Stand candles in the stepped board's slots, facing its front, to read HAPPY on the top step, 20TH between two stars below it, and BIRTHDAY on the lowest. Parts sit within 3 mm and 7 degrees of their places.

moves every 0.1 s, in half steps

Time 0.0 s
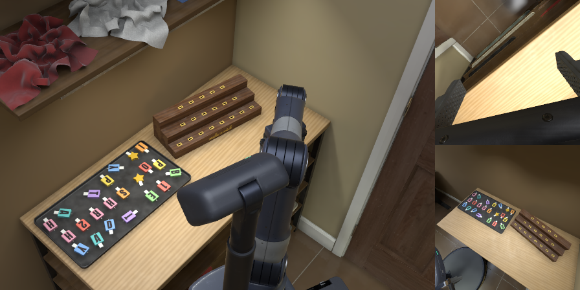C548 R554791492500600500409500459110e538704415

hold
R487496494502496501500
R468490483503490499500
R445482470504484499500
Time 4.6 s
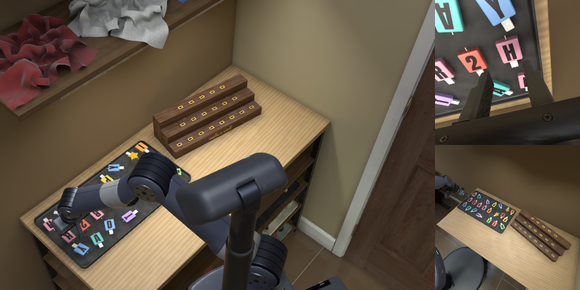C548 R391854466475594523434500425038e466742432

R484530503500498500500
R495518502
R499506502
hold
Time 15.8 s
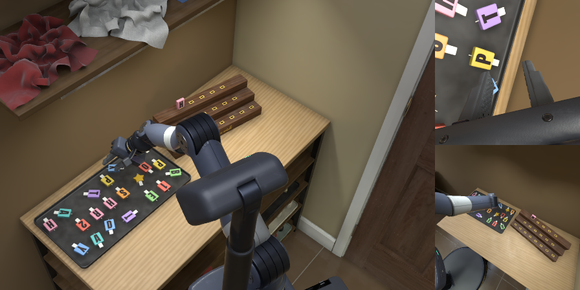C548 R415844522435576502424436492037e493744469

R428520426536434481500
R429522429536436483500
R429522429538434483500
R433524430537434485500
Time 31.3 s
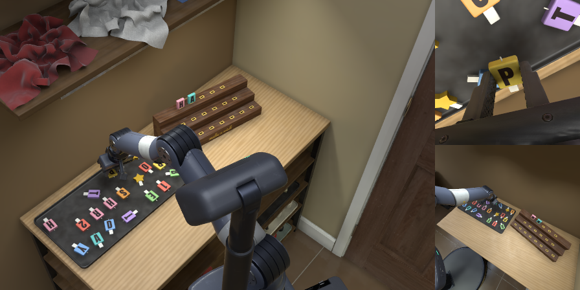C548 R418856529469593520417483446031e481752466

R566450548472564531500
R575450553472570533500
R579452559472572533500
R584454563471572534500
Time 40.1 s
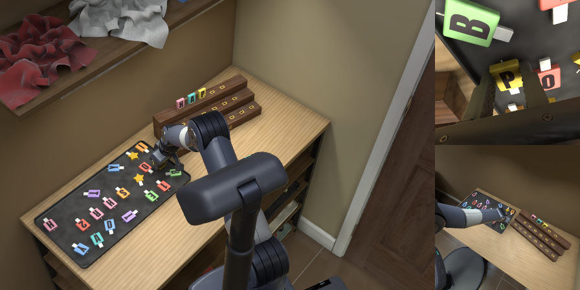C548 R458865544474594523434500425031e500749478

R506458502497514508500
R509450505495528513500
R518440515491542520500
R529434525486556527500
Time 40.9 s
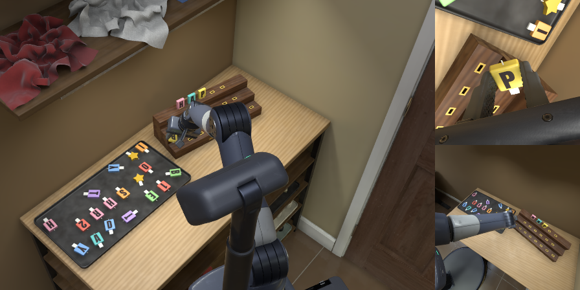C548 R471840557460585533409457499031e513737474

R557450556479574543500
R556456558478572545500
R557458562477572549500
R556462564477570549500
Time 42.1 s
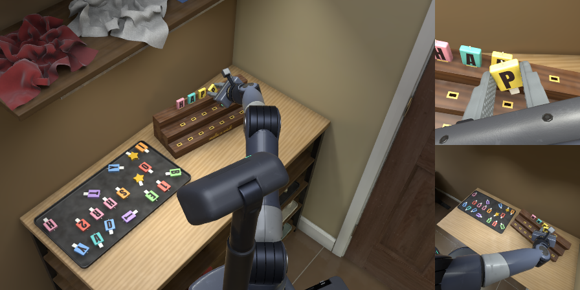C548 R506823602446549568561468572031e536751487

R519510572484538558500
R505516559489528549500
R494516542494516536500
R490514528497510522500
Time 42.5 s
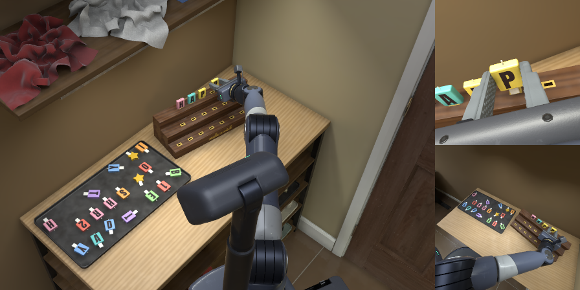C548 R507826614445537575580497560031e538766494

R490510516498504512500
R494506506500502506500
hold
hold
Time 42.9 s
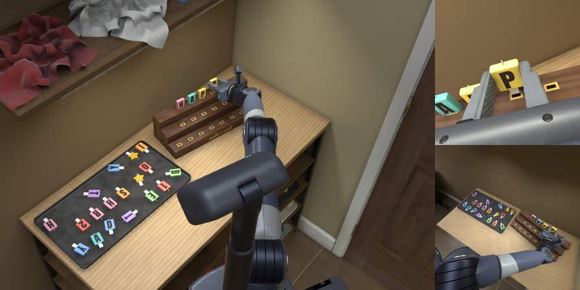C548 R506828616445535576581501559031e537770496

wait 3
R499498497
hold
hold
R499496497
hold
R501498498
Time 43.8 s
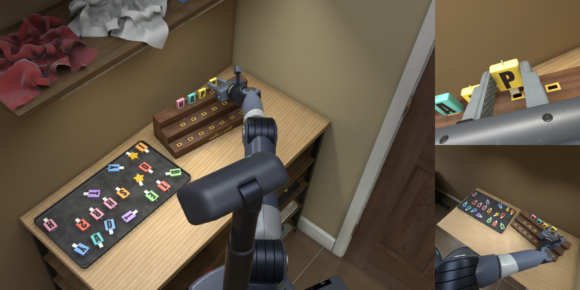C548 R506827616445535576581500559031e537770495

R500504500
R499510502
R498510499
R499510497
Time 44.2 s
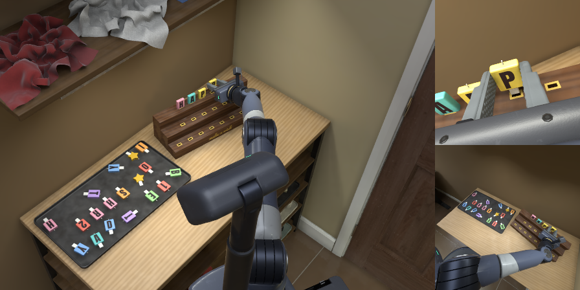C548 R506829617445535576581500559031e537772496

R501510498
R501510498
hold
R501500498
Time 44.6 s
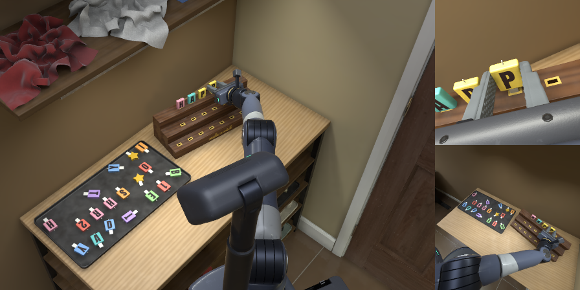C548 R506832617445535576581500559031e537773496

hold
hold
R501504498
R501512498
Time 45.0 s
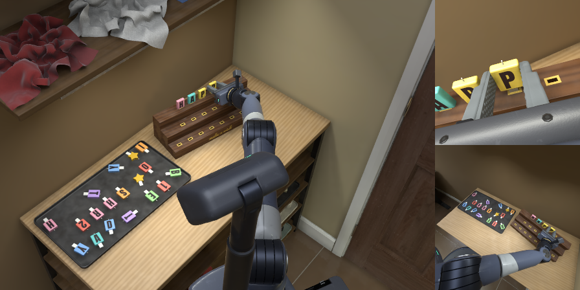C548 R506833617445535576581501559031e537774496

R501512498
R501508498500500500510
R499502497500500500506
R499500497
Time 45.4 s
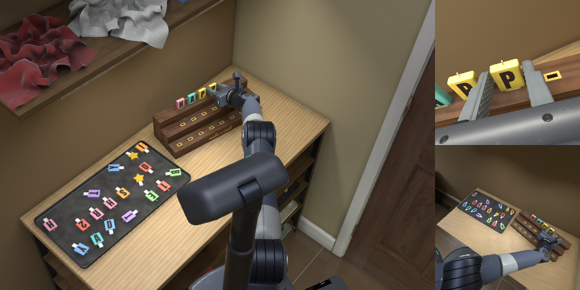C548 R505834617445535576581500559037e537775497

hold
R503498497
R508490488
R514480479501498498500
R513476475507490486500
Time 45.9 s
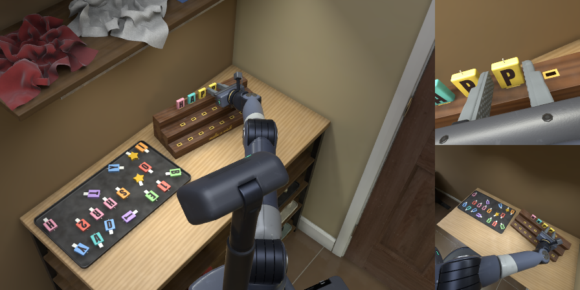C548 R507833615444535575581500559037e538771496

R510482472514482473510
R502484463520472460500
R497484454528462450500
R486488449532454443500
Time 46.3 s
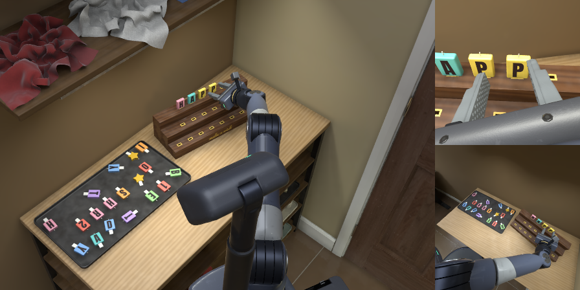C548 R508829607441541569563470572047e539763493

R478494442535446440500
R470500441539442442500
R468502440540438444500
R463504441540436446500
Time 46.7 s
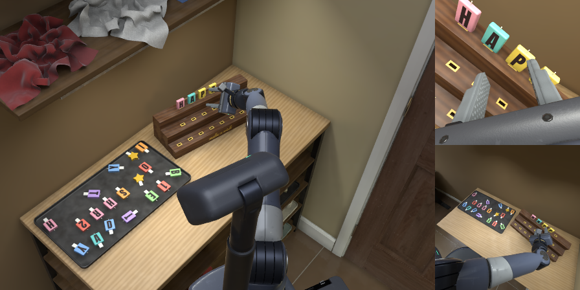C548 R501829595434551555508432573047e538755490

R461506442541434449500
R458508443542432453500
R458510443542430457500
R458510443541428461500
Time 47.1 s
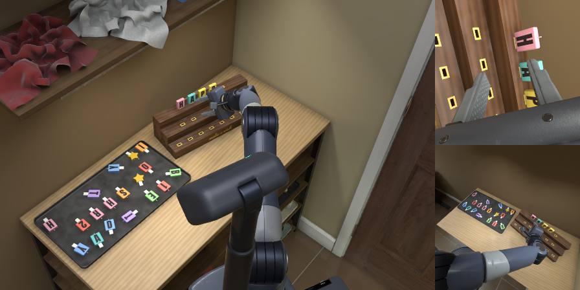C548 R492831583431561538451421537047e534752488

R458510445540426463500
R457512447542426466500
R456514444541424468500
R457514447540424471500
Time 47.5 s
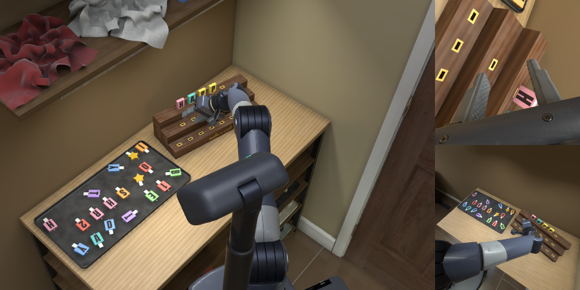C548 R483834571432571520426436478047e529750487

R456514449538420475500
R454516448538418477500
R456518449537418479500
R456518451536418483500
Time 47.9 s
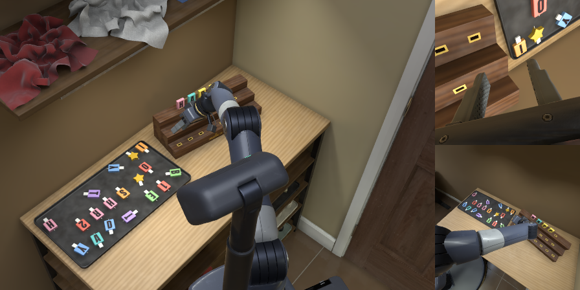C548 R473838561440580502448463423047e521751486

R456518451533418484500
R456518451532414486500
R456518451530414487500
R457520453527414488500
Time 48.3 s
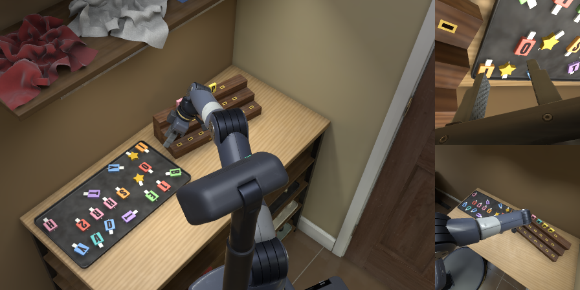C548 R463842550453587487504488401047e512753485

R457522453526412492500
R458524456523412493500
R460522457522412493500
R460524457519410494500
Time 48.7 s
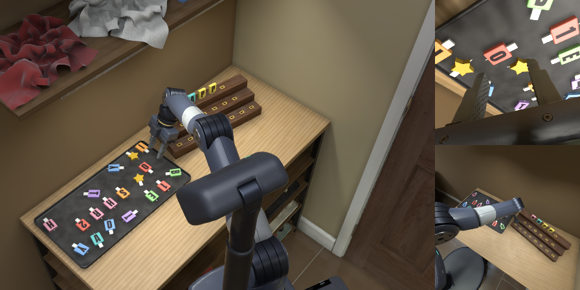C548 R453847541471593478565502424047e502758483

R459524458515410494500
R461528461513410494500
R464528464512412496500
R471528469508420496500
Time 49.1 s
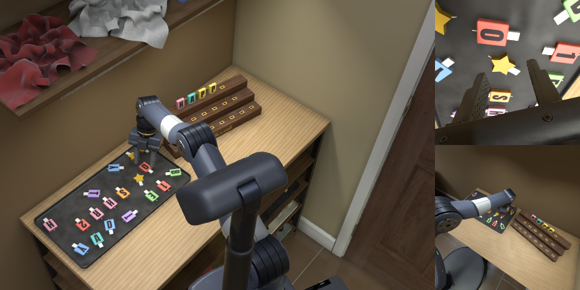C548 R444854533491596475598504482047e490765481

R477528475506428496500
R485524482504442495500
R491520489501456496500
R498514495501472498500
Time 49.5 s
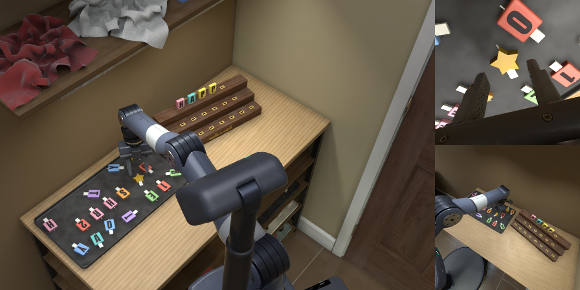C548 R440859529506597477596500527047e483772479

R501508498501484498500
hold
R501500498500498500500
hold
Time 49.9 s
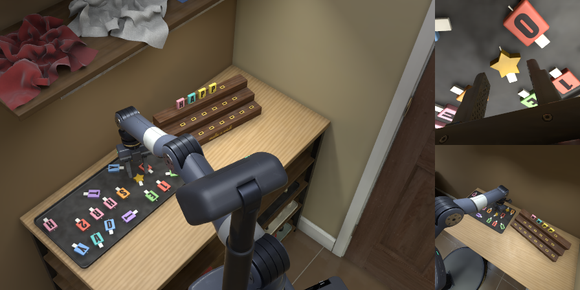C548 R440861529509597477594500535047e482774478

hold
hold
hold
R504498499
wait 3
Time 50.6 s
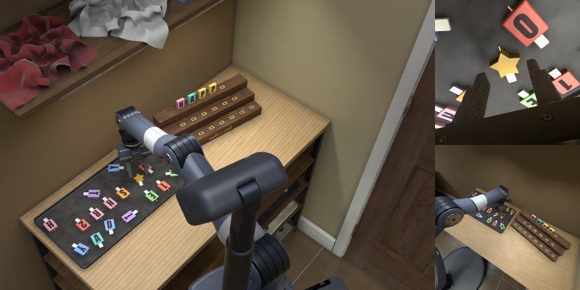C548 R440861529509597477594500535047e482773478

R500510500499498502500
R500522500
R501526498
R501522496
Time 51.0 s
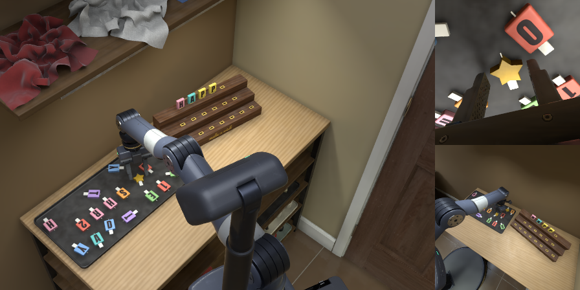C548 R440865529508597477593500535047e482776479

R501512498
R502504501499500502496
hold
hold
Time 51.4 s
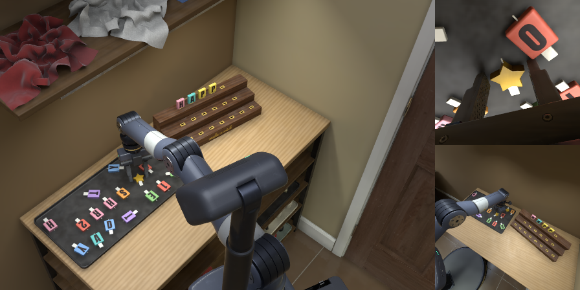C548 R440867529508597477594501535047e482778479

hold
R503498499500500500496
R503498499500500500496
R503498499500500500496
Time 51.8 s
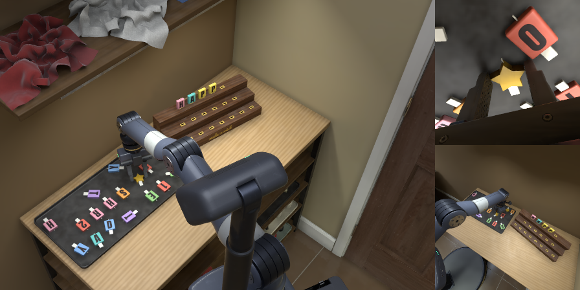C548 R440867529508597477594501535040e482778479

hold
R503496499
R503486499500500500496
R503474499502500501500
R502470501506500500500
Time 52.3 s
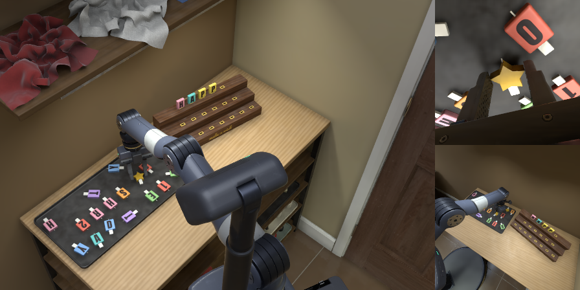C548 R440863529508597478594501535040e482775479

R505474504510498501500
R512472508516498501500
R518466515524500504500
R526462524532500507500
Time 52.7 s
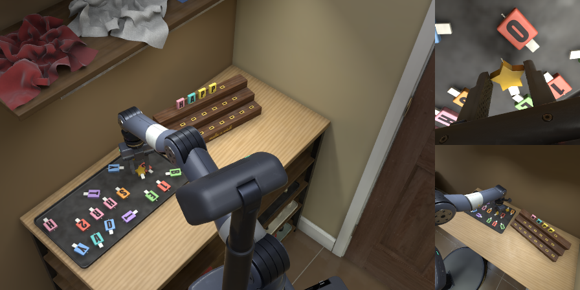C548 R443857531506600492593497536040e484763476

R534460535537498509500
R542458544543498511500
R547458548544496513500
R549458553547494516500
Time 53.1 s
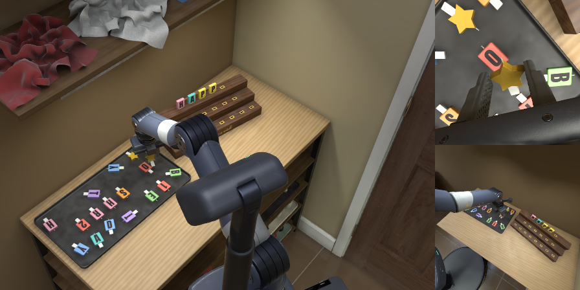C548 R452849541497597524593494537040e492746470

R554456559550492520500
R558458565552492522500
R557462566547490523500
R544472551536492519500
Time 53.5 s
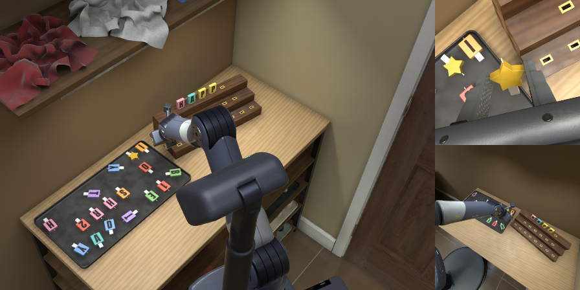C548 R464840555481581555591494540040e503735468

R527480533523494512500
R517488523518496510500
R517488523516496510500
R520488522516496510500
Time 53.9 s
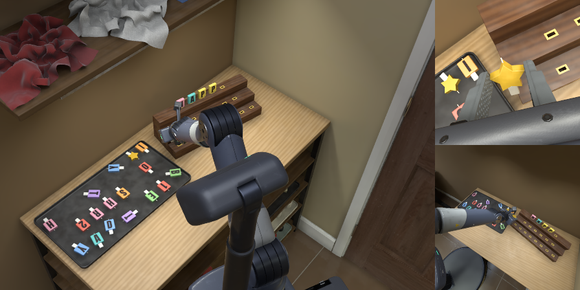C548 R468838560473571565590496543040e507734469

R525488526516496508500
R528488535521494514500
R536484555532488524500
R540484562539482528500
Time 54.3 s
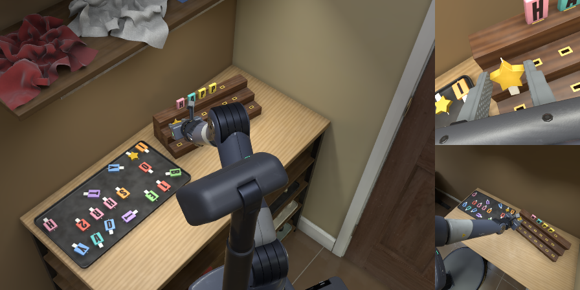C548 R474835570460553575588498548040e512737474

R536486561539482528500
R523494548534484524500
R511502536525486519500
R503504522517490512500
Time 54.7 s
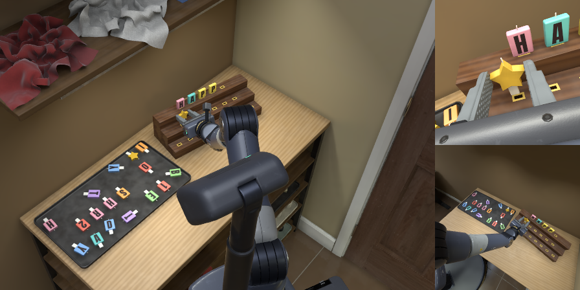C548 R478835579445529578582500558040e520748484

R499502510510494508500
R499500504
hold
hold
hold
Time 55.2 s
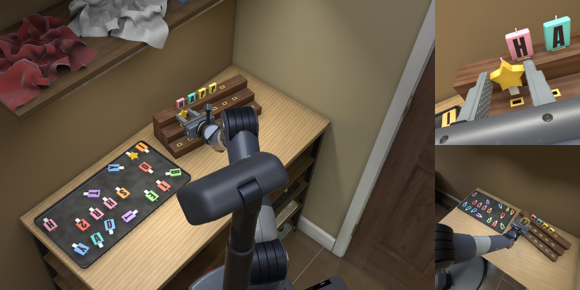C548 R478835581443525578581500559040e521752486

R499508496
R500514494
R499514496
R501508498
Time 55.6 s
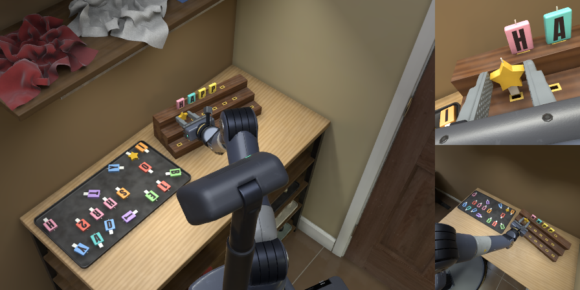C548 R478838580443525578581500559040e520753487

R501508498
R501510498
R501510498
R501510498
